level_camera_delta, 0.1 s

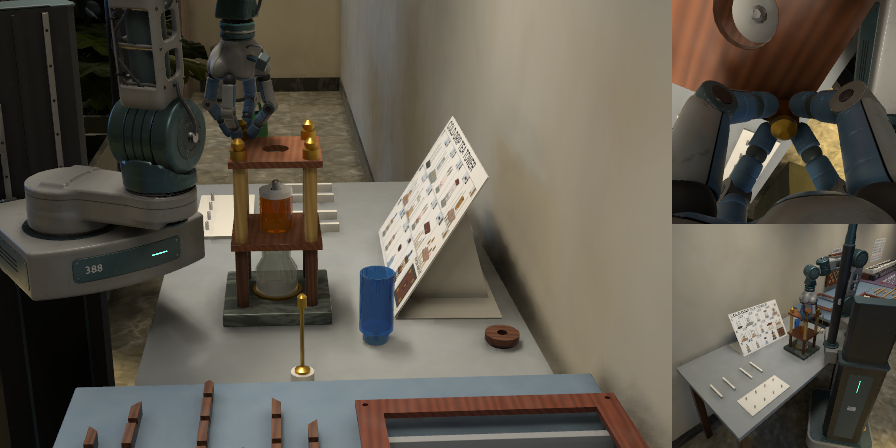R -167 422 1600, 0 100 0, -97 0 26, 21, tips 0 -20 157, 20 0 157, 0 21 156, -20 0 157. Base. Camera 1459, 0 35 94, 100 0 0

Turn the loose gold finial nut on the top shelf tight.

R500499500500556500485t500513495i481500490m500483492r519500490 B500500500
